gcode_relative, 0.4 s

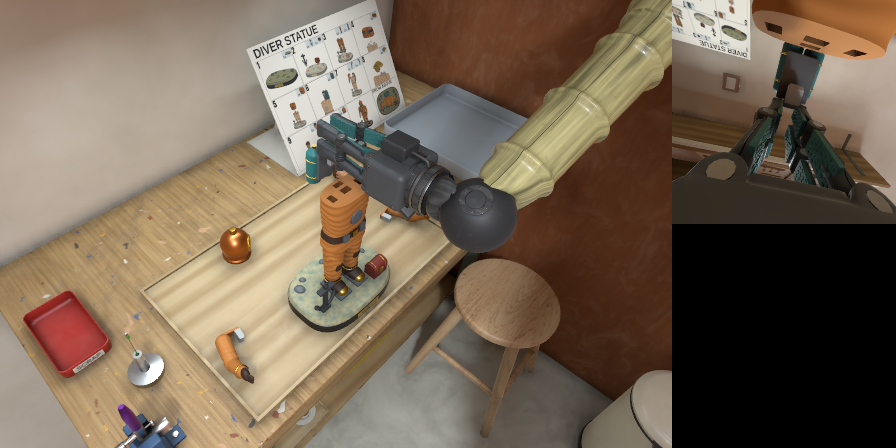R 745 -76 336, 100 2 -5, -2 100 4, 15. Base. Camera 373 309 725, 47 -50 -73, -71 -71 3

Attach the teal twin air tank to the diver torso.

G91 G1 X-9.0 Y0.0 Z-21.4 A-0.8 B-0.4 C0.1 S0.5
